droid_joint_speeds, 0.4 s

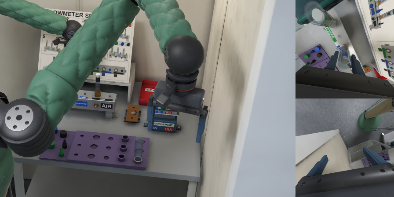R joints 121 14 53 130 49 91 26, 80 -649 565, 0 0 -100, 0 100 0, 110. L joints 106 16 -119 90 107 -67 129, 808 -57 192, 0 1 -100, 88 -47 0, 39. Torso joints 764. Base. Camera -871 -811 1272, 82 20 -54, 28 -96 7

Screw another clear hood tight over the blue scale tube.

[0.00, 0.00, 0.00, 0.00, 0.00, 0.00, 0.00, 0.00, -0.01, 0.01, 0.02, 0.00, -0.02, -0.01, -0.13, 0.74, 0.000, 0.000, 0.000, 0.000]
